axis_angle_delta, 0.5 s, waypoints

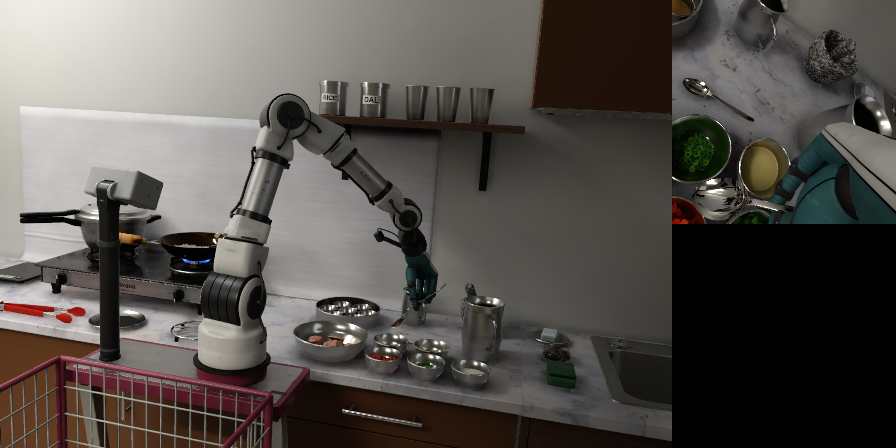R 567 -475 168, -39 -5 -92, 85 -41 -34, 0, tips 16 43 122, 22 56 126, 5 33 90, -10 43 110. Camera -991 -666 641, 95 25 -17, 27 -96 5

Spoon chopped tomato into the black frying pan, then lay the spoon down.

position: -5.6 -0.3 -1.5; rotation: -0.64 0.73 -0.22 12.5; thumb: -0.3 0.7 -0.3; index: 0.0 -0.4 -0.1; middle: 0.1 0.1 0.3; ring: 0.0 -0.3 -0.2
